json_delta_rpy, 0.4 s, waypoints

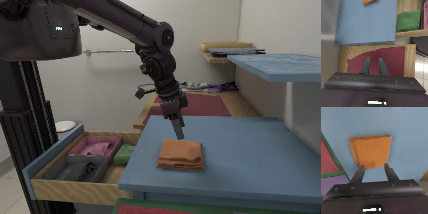R 551 -139 241, 25 11 -96, 0 99 11, 58. L 412 325 298, 45 -42 -79, -87 0 -50, 24. Base. Camera 574 -691 510, -14 93 -33, 99 14 -4

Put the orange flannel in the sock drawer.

{"right": {"position": {"x": 1.6, "y": 53.3, "z": -29.8}, "rotation": {"roll": -17.5, "pitch": -0.1, "yaw": -0.5}}, "left": {"position": {"x": -0.1, "y": 0.1, "z": -0.1}, "rotation": {"roll": -0.1, "pitch": 0.0, "yaw": 0.0}}}
